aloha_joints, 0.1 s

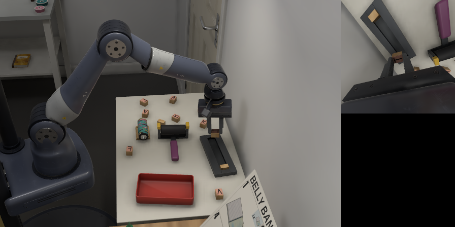R joints 19 44 67 -1 64 -74, 587 -182 81, 8 -5 -100, -82 57 -10, 27. Torso joints 416. Base. Camera -64 -1048 1000, 37 69 -62, 88 -47 1
[0.326, 0.772, 1.164, -0.020, 1.110, -1.284, 0.24, 0.416, 0.000, 0.000, 0.000]

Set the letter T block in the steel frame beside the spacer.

[0.450, 0.776, 1.172, 0.014, 1.071, -1.623, 0.14, 0.416, 0.000, 0.000, 0.000]
